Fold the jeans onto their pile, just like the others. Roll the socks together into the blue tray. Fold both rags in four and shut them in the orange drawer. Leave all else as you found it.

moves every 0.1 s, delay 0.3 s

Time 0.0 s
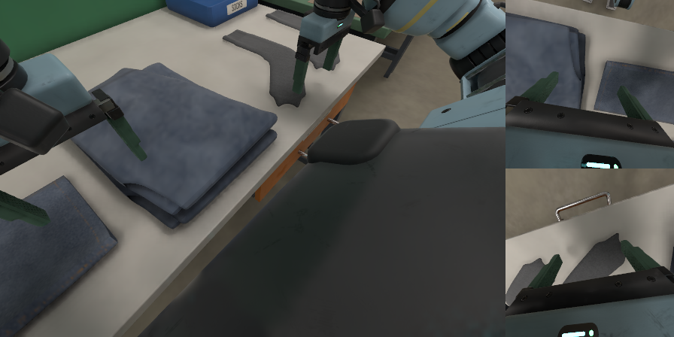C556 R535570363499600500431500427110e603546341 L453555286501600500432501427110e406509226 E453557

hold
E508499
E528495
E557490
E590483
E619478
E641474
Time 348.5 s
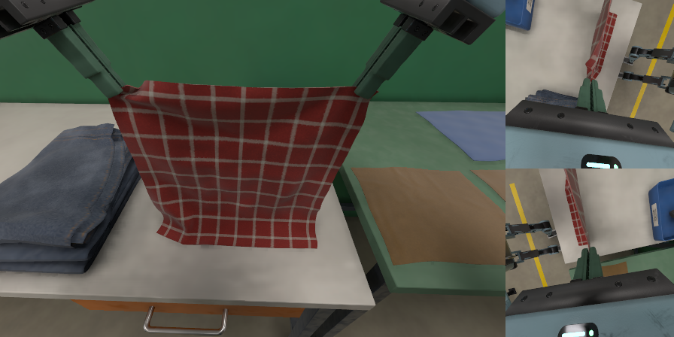C541 R536527325466594509503491600002e611514282 L457526325534593509503508400002e388518281 E500542

R500520533502500500500 L500520533503499500500
R500520533503501500500 L500520533
R500520534503501500500 L500520534503499500500
R501520535503501500500 L501520534504498501500
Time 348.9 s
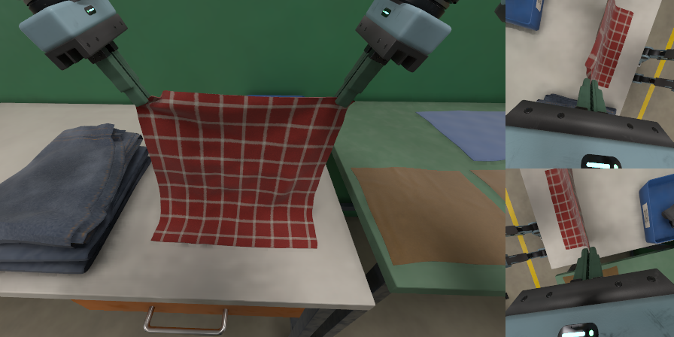C541 R536535339466593512504489599002e607518287 L457535339534593512504511401002e392523286 E500542

R501520536504501500500 L500519536504498500500
R501520537504502499500 L500519537503499500500
R500519538504502499500 L500520537503499500500
R500519537504501500500 L501519536504499500500
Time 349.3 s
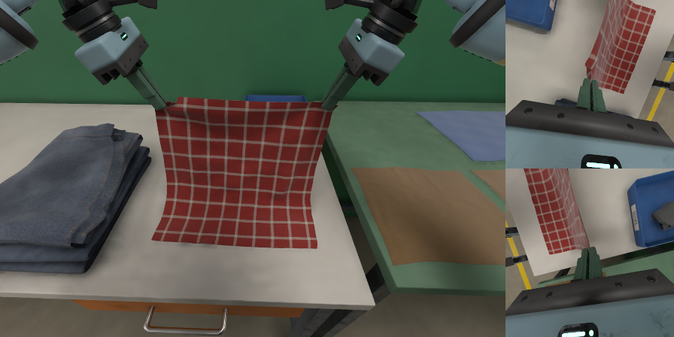C541 R536544354466593516505485599002e601523291 L457544354534593516506515401002e397526290 E500542

R501518533504501500500 L500518533504498500500
R501518530504502500500 L500517530504498500500
R500517527504502500500 L500516527505499500500
R500517524505502500500 L501516524505499500500
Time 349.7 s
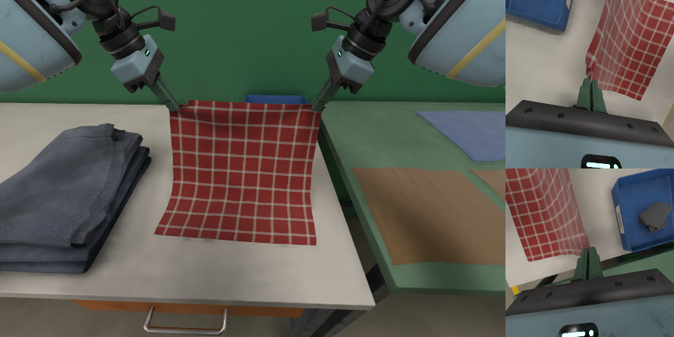C541 R536552370466592521507480598002e593526296 L457552370534592521507519402002e406529295 E500542

R500515522505501500500 L500517522504498501500
R500515520504501500500 L500515520504498500500
R501514518504502500500 L500514518504499500500
R500513515504502500500 L500514515504499500500
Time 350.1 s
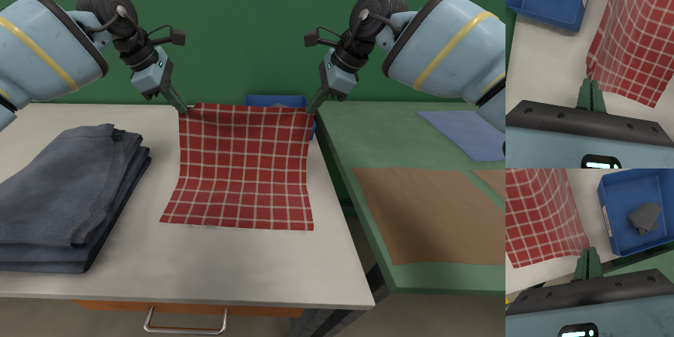C541 R536559381467590527510475596002e586530299 L457559381533590527509525404002e413532298 E500542

R501509509 L501509509
R500503503
hold
hold
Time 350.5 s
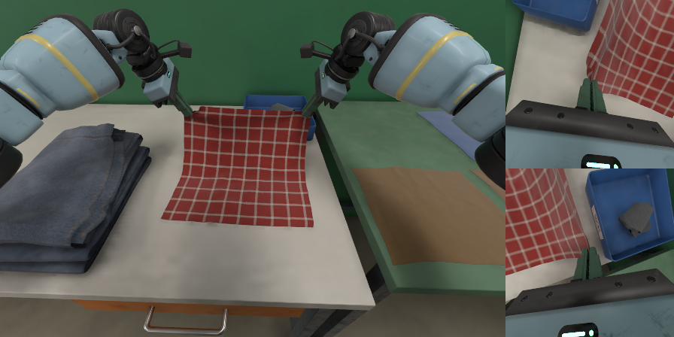C541 R536565388467589532511470595002e582533300 L457566388533589532511530405002e416535299 E500542

hold
hold
hold
R497499489501502499500 L498499493501501500500
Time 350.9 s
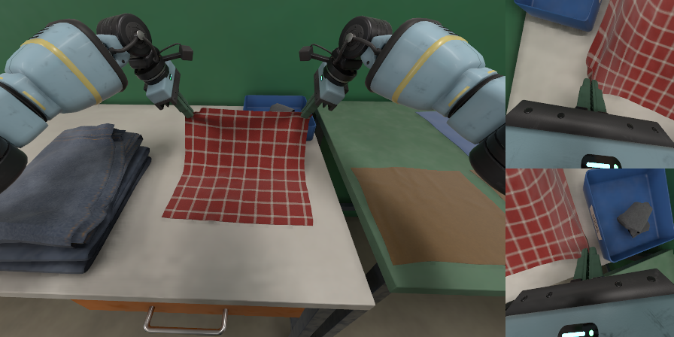C541 R536566388467589532511470595002e582533300 L457566388533589532511530405002e416535299 E500542

R495499478502503499500e532496490 L496499487502501500500
R494499473503503500500 L495500482502502500500
R494500473502503501500 L496500481502502500500
R495502473501503501500 L497501480502502500500
R496500473502503500500 L497500480502502499500e475501489
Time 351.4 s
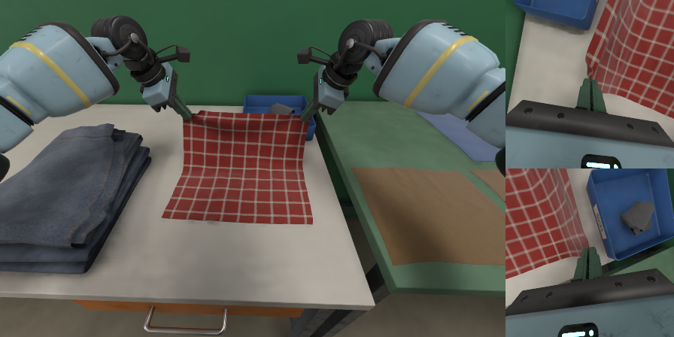C541 R534566381469588536515466593002e592532297 L456566384533588534509533406002e408536297 E500542

R496501473503503499500 L498501478503501500500
R497502473503502499500e519497490 L498502476504500500500
R498502473504501499500e519496489 L498503475504499500500
R498506473504501499500e517499490 L497507473504499501500
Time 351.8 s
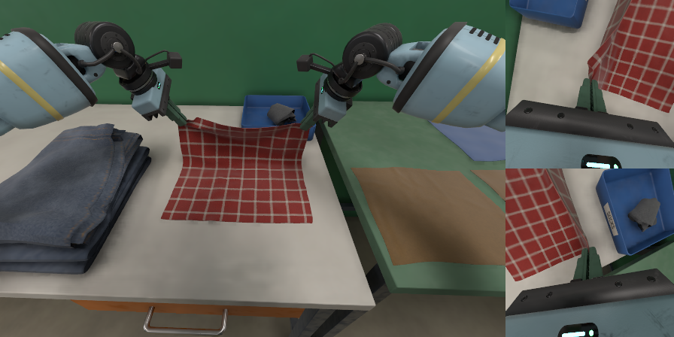C541 R532565369472587541519463591002e602531293 L454565375533587537507536407002e397536291 E500542

R498509473503502499500e515501491 L498508472504499501500
R498509474504502499500e512499492 L498508473504499501500
R498509475504501498500 L499509474504498501500
R499510476504501498500 L499510475504498501500
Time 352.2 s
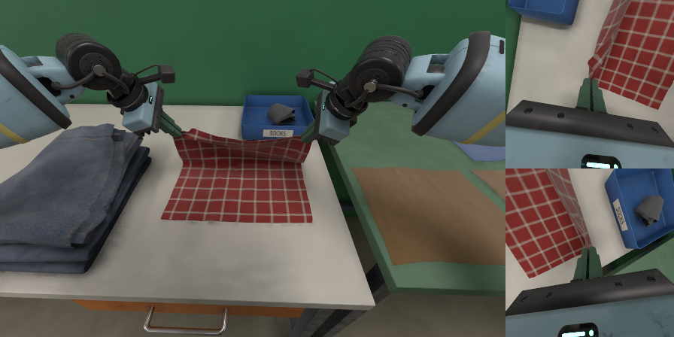C541 R532568358474584547521458588002e610531288 L453568363532585543508543410002e386538284 E500542

R499510477504501498500 L499510477505499500500
R498511478504501499500 L498511478505499500500
R498513478504501499500 L498513479504499501500
R499514479504502498500 L498514480504499501500
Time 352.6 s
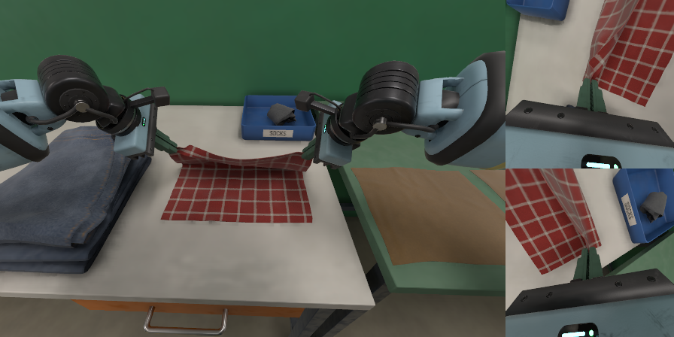C541 R531572348477582553521451585002e614531285 L453572353530582549510549413002e378541278 E500542

R499515481504502498500 L499514481504499501500
R498515482504501498500 L499515482504499501500
R499515483504501498500 L499515483504499501500
R499514484504501499500e501505500 L499515485505499501500
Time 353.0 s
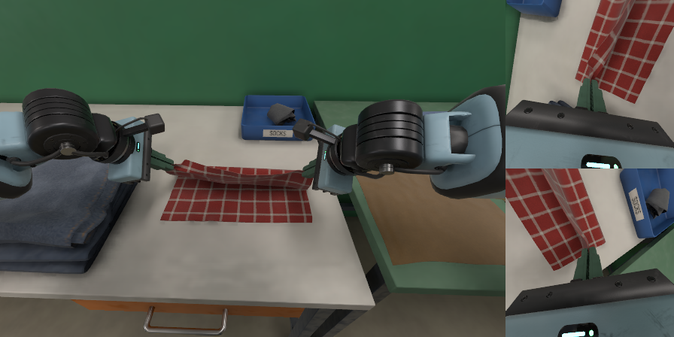C541 R531578339480578559522445581002e616534284 L452578344528579555511554417002e373544272 E500542

R499514486504501499500 L499513486504499500500
R499514488503501499500 L499513487503499500500
R499514488503501499500 L499513489503499500500
R499513489503501499500 L499514489504499501500e497503494
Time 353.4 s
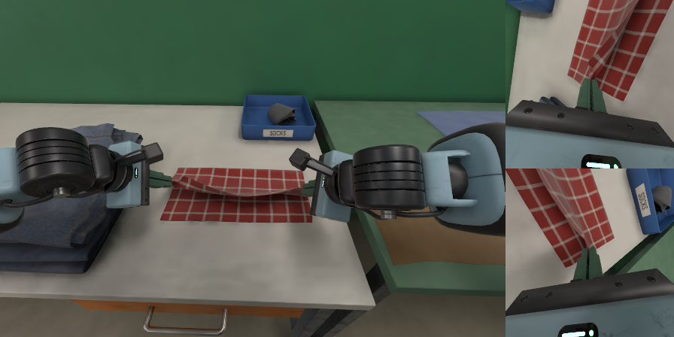C541 R530584332482575564522440577002e616536284 L452584337526575560512560421002e370547268 E500542

R499513490503501499500 L499513490504499501500e497504494
R499514491503501499500 L500513491503499500500
R499514492504501499500 L500514492503499500500
R500512493503501499500 L499512494503499500500
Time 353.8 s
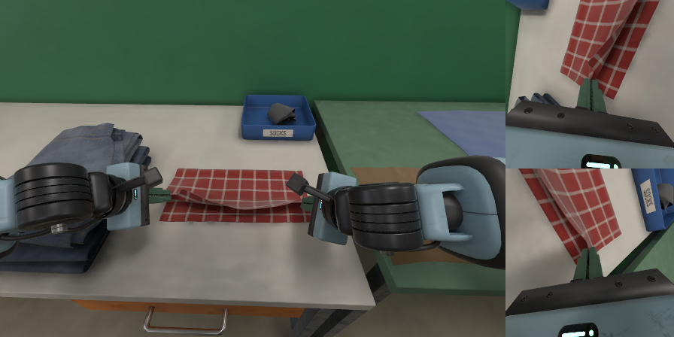C541 R530590328484572567522436574002e615541285 L451590333524572565512564424002e369550265 E500542

R500507496 L499507496502499500500
hold
L500501500
hold
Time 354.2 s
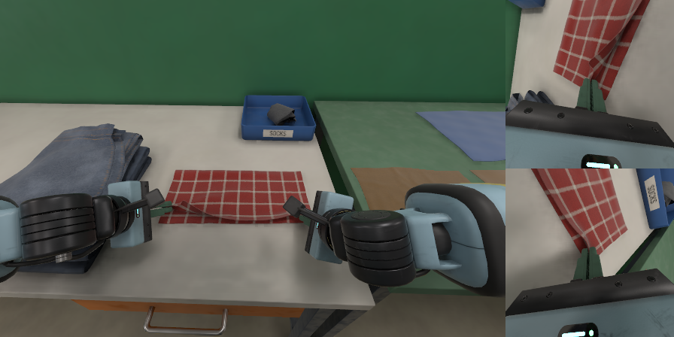C541 R530595325486570570523433571002e614545286 L451595330523570568514567427002e368553263 E500542

R500500500501500500500
hold
R500500500500500500514 L500499500500500500515
R501498501499500500507 L500498501500500500507
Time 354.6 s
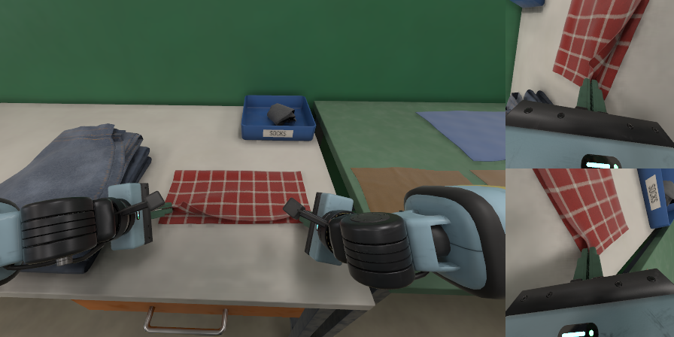C541 R530595325486569570523433571002e614545286 L451595330523570568514567427002e368553263 E500542

R501497502499500500511 L500497502499501500505
R501497502499500500500
R501498500498500500505 L499498499498500501500
R501499495495499499500 L499499495495501502500
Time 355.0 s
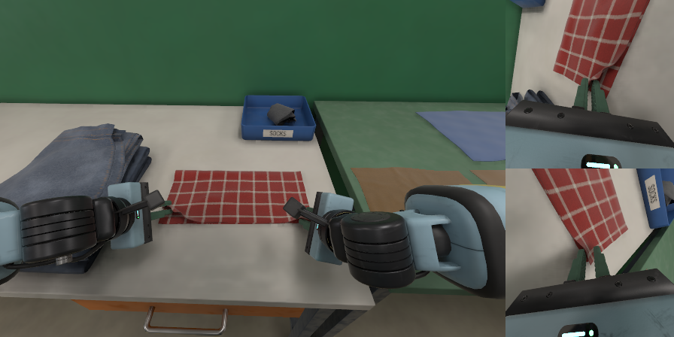C541 R530595325486570570523434571012e614545286 L451595330524570567513566426015e368553263 E500542

R500500490493498499500 L500499491493502502500
R499500485492498499500 L500500486492502502500
R499500483491498499500 L500501483492502502505
R500500485491497499500e503491498 L500500485492502502500
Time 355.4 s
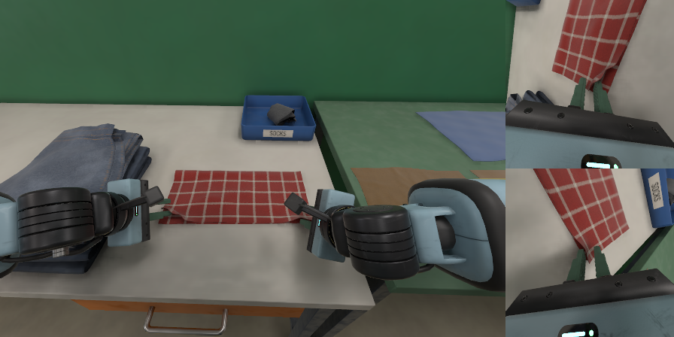C541 R530594323485574565521438576017e615543286 L451594328523575562511562422016e368551264 E500542

R500498488491498499507 L500499488491502502505
R500496491491498499500 L500496491491502503500
R500492494491498499506 L500492494491502503506
R500488496491498498500 L500487496491502503500
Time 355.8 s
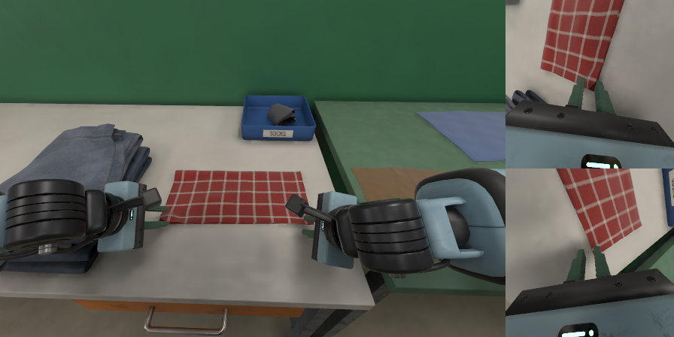C541 R530594317485583554518448584024e616540285 L451594322523582552507552415023e368549264 E500542

R500484497491498498505 L501484496491502503506
R500482496490498498500 L500483496491502503500
R501481498491498499504 L500482498491501503503e507485510
R501481500492499499500 L499481500492501503500
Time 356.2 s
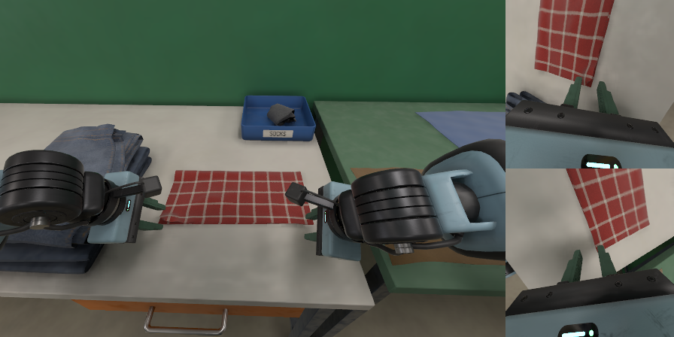C541 R530589315485589542514459590035e615535285 L451589320520589540502540409035e370545267 E500542

R503480503493499499504 L497480503493501502504
R505479507493499499500 L494480507493501502500
R508478510493499500504 L492478510493501502504
R510477513493499500500e502489496 L491477512493501502500
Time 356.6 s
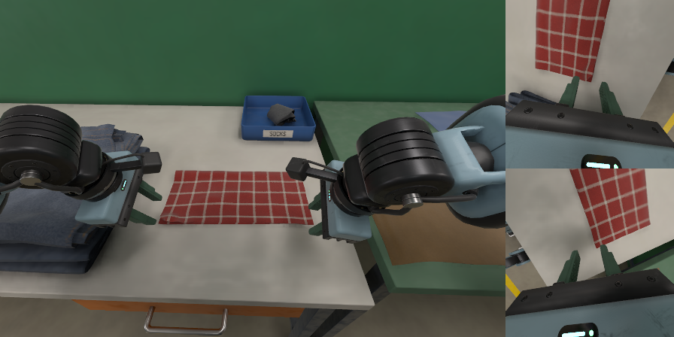C541 R531581314486594531511471595043e615531285 L451581319518594529499529404042e373540271 E500542

R512476515493499499503 L490475515493501501504
R512474517493499499500 L488474517493501501500
R510478516494499500500 L490478515494501502500
R506488509 L494488509
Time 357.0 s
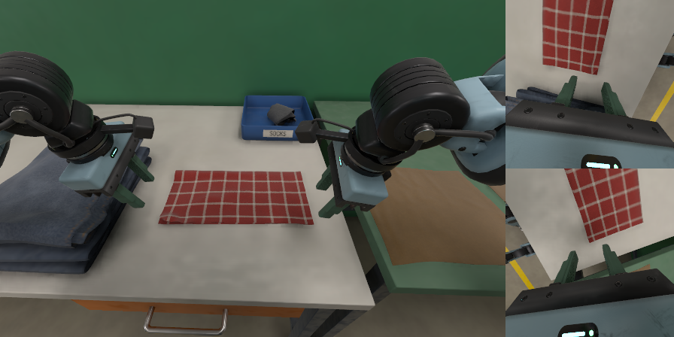C541 R535571319487597520509481598050e615526283 L447571324516597518497519402050e375535274 E500542

hold
hold
hold
R493501505499507499500 L498500499500499500503
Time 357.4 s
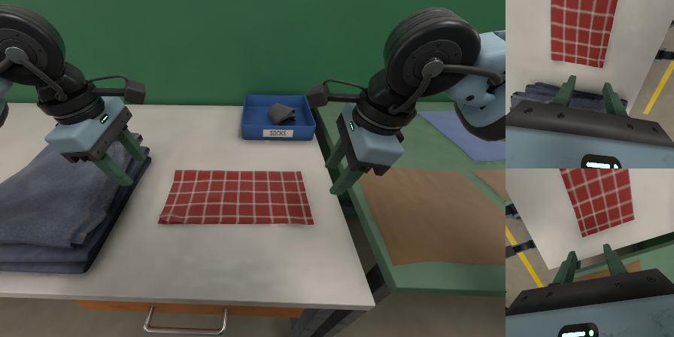C541 R538565323486598514508487599050e615524283 L444565328515598512495513401050e378533276 E500542

R485502510498515499500 L495500498500497501500
R480503511497518499500 L493500497501496502496
R481503511497518500500 L493499497501497502500
R482504510498518500500 L495499497500497501500
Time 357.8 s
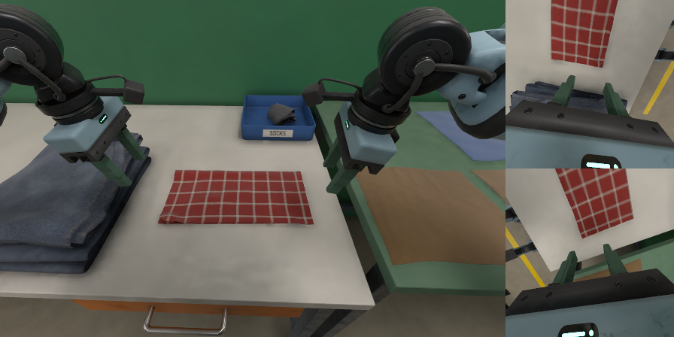C541 R534565325489598514519488598050e611523286 L443564328514598513497513401053e377533276 E500542

R482505510498518500500e478493510 L495499497500497501497
R481505509498517499500e477494510 L494499497500497502500e497495495
R481505509497517499500e477498510 L493499497501497502500
R482507509497517500500e479500509 L494499497501497501500
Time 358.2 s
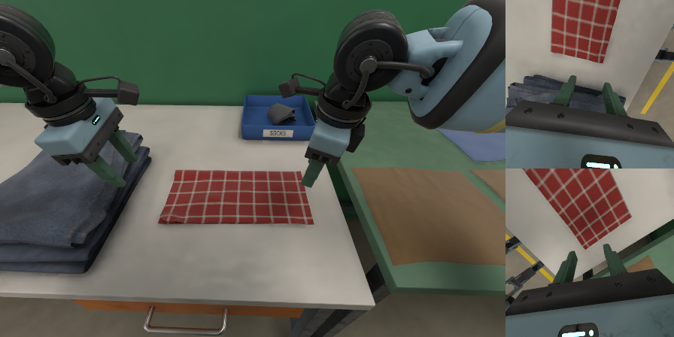C541 R526567330493599513544492589050e601521291 L441564327511598514502514401046e376532274 E500542

R483508509498518500500 L494500497500497501500
R482508508498518500500 L494500497500497502500
R482509508497517500500 L494500497500497502497
R482509508497517500500 L494499497500496501507
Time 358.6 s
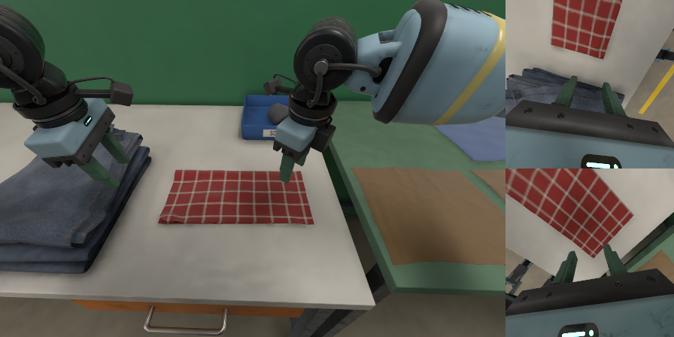C541 R519569334496599511566494575050e591521295 L438564325508598516506515401046e375531272 E500542

R482509507498518499500 L494499497500496501500
R482510506498518499500 L494499497501497502500
R482511507498517500500 L494499497501497502500
R481513507498516500500 L494499497500497502500
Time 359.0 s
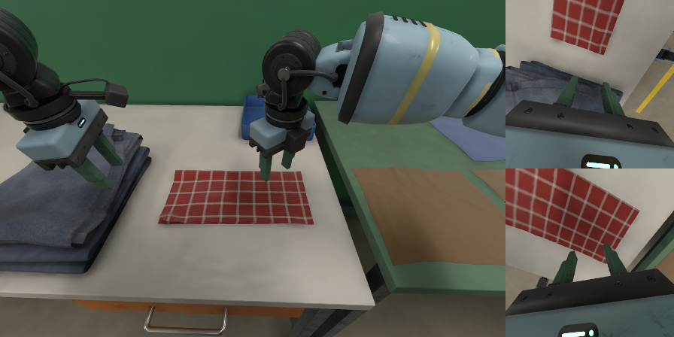C541 R511573337499600507583497555050e581522299 L435564324505599516511515402043e374531271 E500542

R480515507498515500500 L494499497500497501497
R478519507499514501500 L494499497500497501500
R478522507499514501500 L494499497500497502500
R479523507499514500500
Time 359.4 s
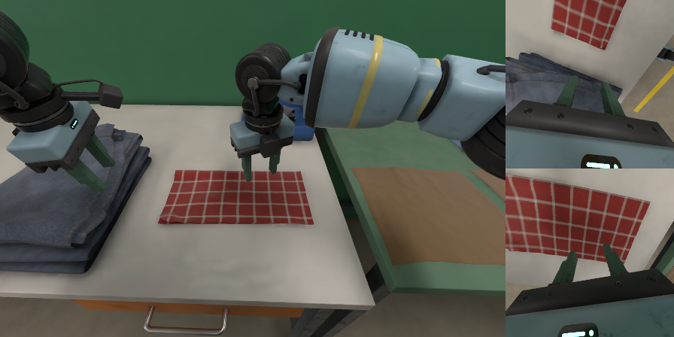C541 R502579340501600504594498534050e570525301 L433563323502599517515516402042e373531270 E500542

R481523506498515500500 L499500499
R486521504498515500500
R491519502499513501500
R496515501500508501500
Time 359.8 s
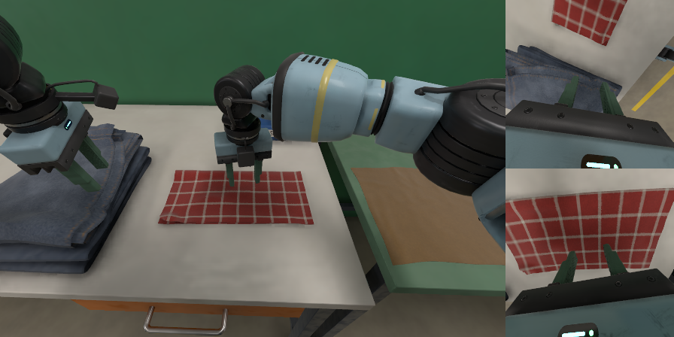C541 R493588343500600501599499513050e560531302 L431563322500599517517517403040e372530269 E500542

R499513500
R500511500
R500510500
R500509500
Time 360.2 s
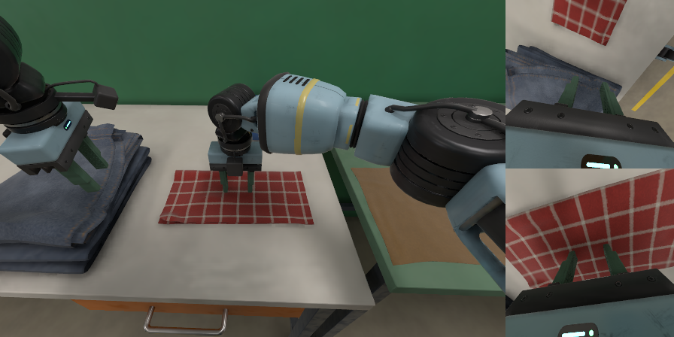C541 R491595343500600500600500500050e557535302 L431563322500599517517517403040e372530269 E500542

R500507500
R500504500
hold
hold
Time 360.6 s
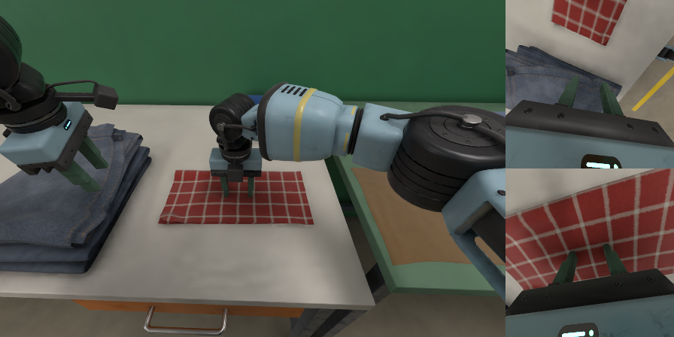C541 R491598343500600500600500500050e557537302 L431563322500599517517517403040e372530269 E500542

R500503500499500500496
hold
R500502499500500500496
hold
R500502500500500500496
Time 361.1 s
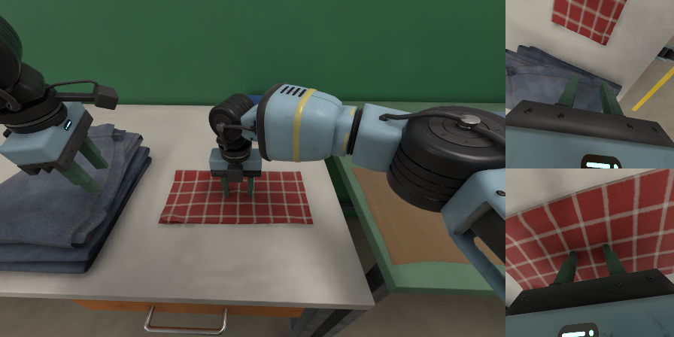C541 R491598343500600500600500500046e556537302 L431563322500599517517517403040e372530269 E500542

hold
hold
R500502500500500501496
hold
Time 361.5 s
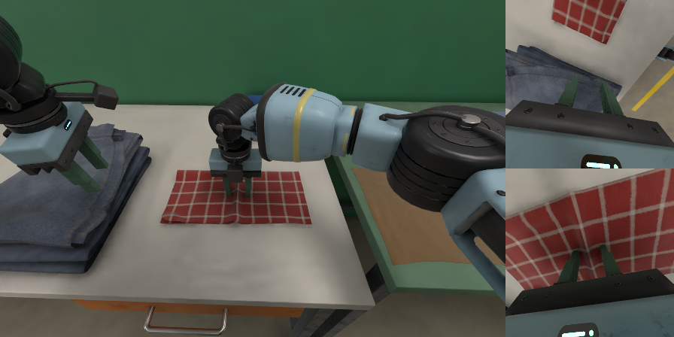C541 R491598343500600500600500500038e556537302 L431563322500599517517517403040e372530269 E500542

R500502500499500500497
hold
hold
hold
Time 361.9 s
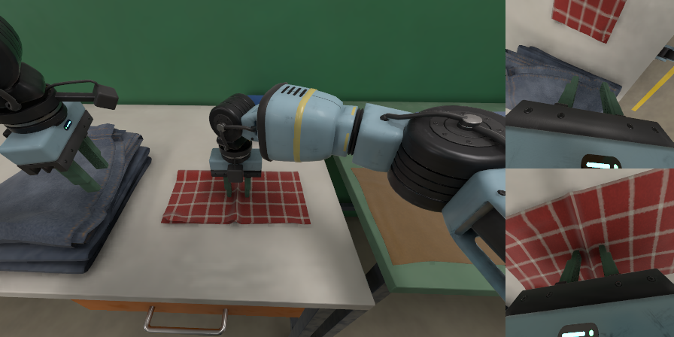C541 R491598343500600501600500500031e557537302 L431563322500599517517517403040e372530269 E500542

R500502499500500500496
hold
hold
R500502500
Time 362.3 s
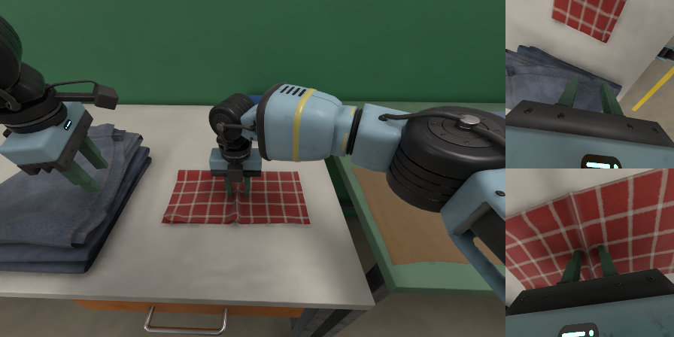C541 R491598343500600500600500499028e556537302 L431563322500599517517517403040e372530269 E500542

R500502500500499500496
hold
R500502500500500500497
hold
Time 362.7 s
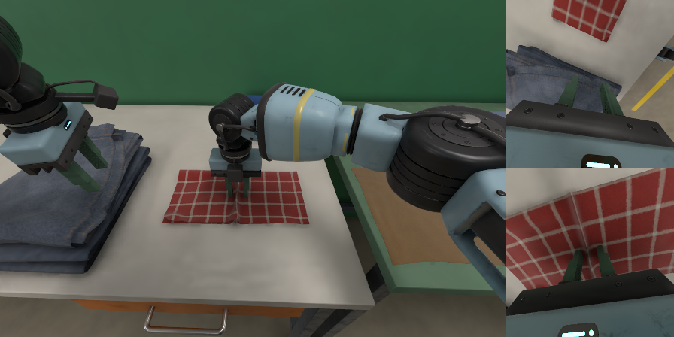C541 R491598343500600500600500500024e557537302 L431563322500599517517517403040e372530269 E500542

hold
hold
R500502500499500500496
hold
hold
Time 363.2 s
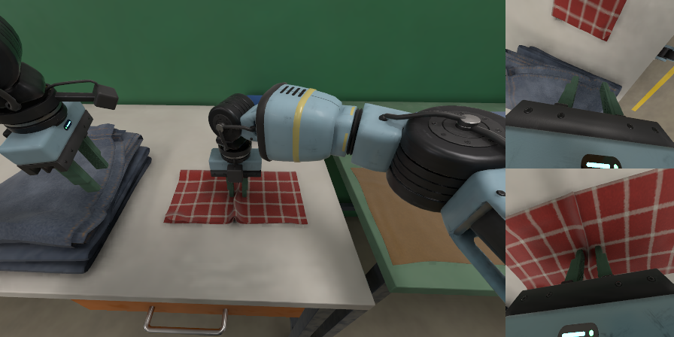C541 R491598343500600501600500500021e557537302 L431563322500599517517517403040e372530269 E500542

hold
R500502499500500500496
hold
R500502500500500500497
hold
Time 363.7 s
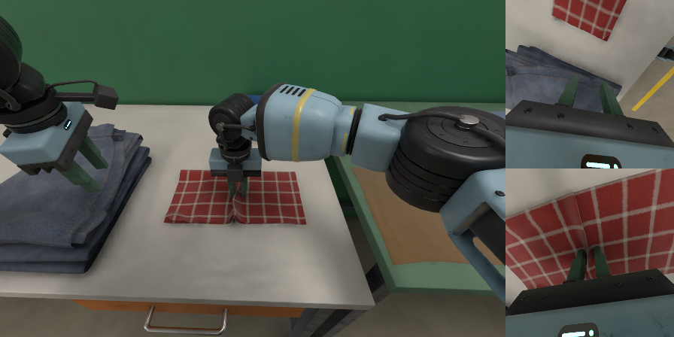C541 R491598343500600500600500500014e556537302 L431563322500599517517517403040e372530269 E500542

hold
hold
R500502500500500500497
hold
R500502500500499500497
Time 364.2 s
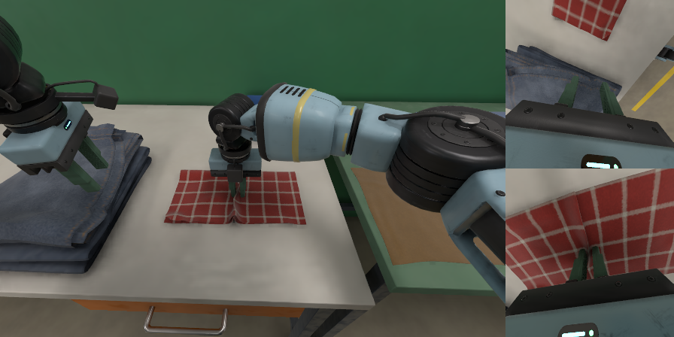C541 R491598343500600500600500500012e556537302 L431563322500599517517517403040e372530269 E500542

hold
R500502500500500500503
hold
R501502500499500500497
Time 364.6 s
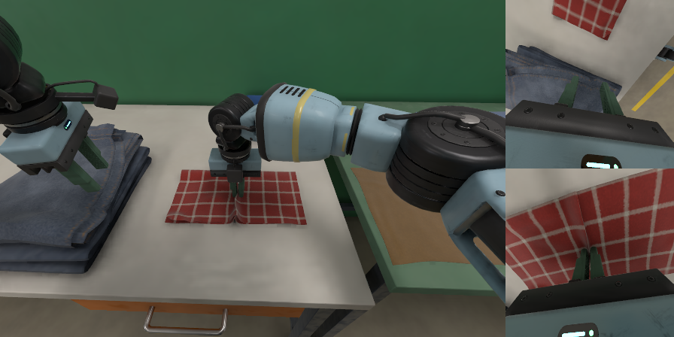C541 R491598343500600500600500500005e556537302 L431563322500599517517517403040e372530269 E500542

hold
hold
hold
hold
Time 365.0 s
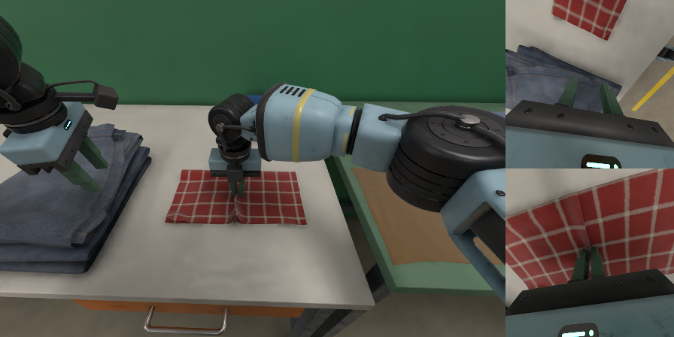C541 R491598343500600500600500500005e556537302 L431563322500599517517517403040e372530269 E500542

R500501500500500500505
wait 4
R500497500
R500491500
R500487500
R500485500
R500485500
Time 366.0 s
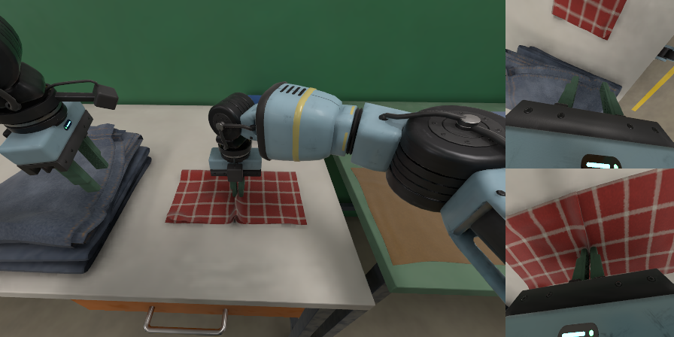C541 R491597343500600500600500500005e557536302 L431563322500599517517517403040e372530269 E500542

R500483500
R500482500
R500480500
R500479500
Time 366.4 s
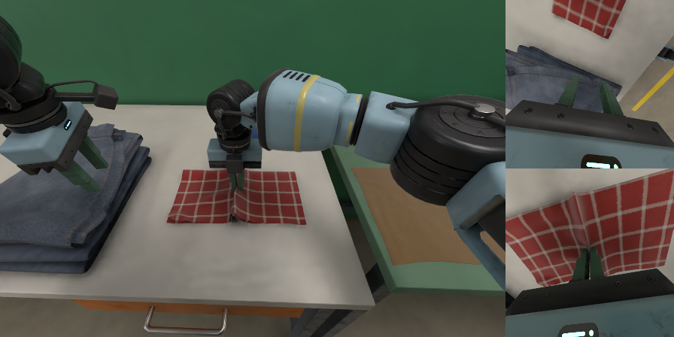C541 R491590343500600500600500500005e557533302 L431563322500599517517517403040e372530269 E500542

R500478500
R500477500
R500476501
R500475501
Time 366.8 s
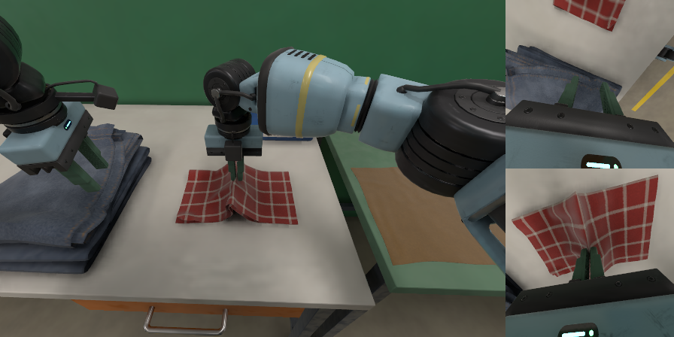C541 R491581343500600500600500500005e556528301 L431563322500599517517517403040e372530269 E500542

R500475501
R500484500
hold
R500500500
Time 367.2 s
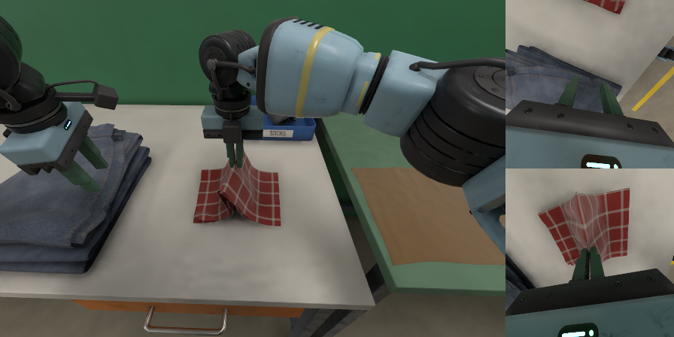C541 R491571343500600500600500500005e555523300 L431563322500599517517517403040e372530269 E500542

hold
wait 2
R500488500
R500477500
R500472500
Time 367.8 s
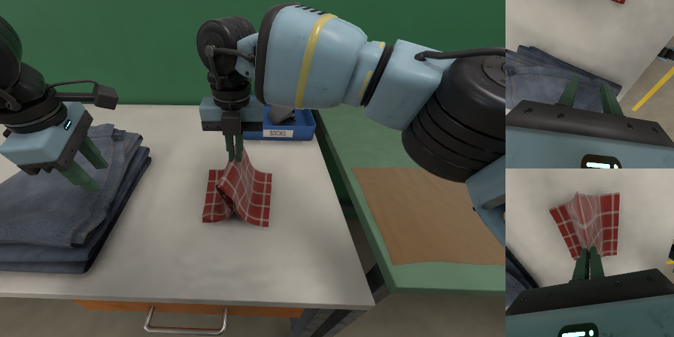C541 R491569343500600500600500500005e555523300 L431563322500599517517517403040e372530269 E500542

R500473500
R500475501
R500479501
R500484500
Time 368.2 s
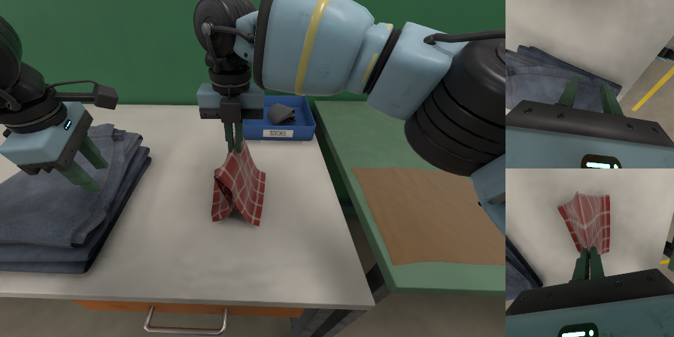C541 R491560343500600500600500500005e553518298 L431563322500599517517517403040e372530269 E500542

R500487500
R502490500
R505493500
R511494500
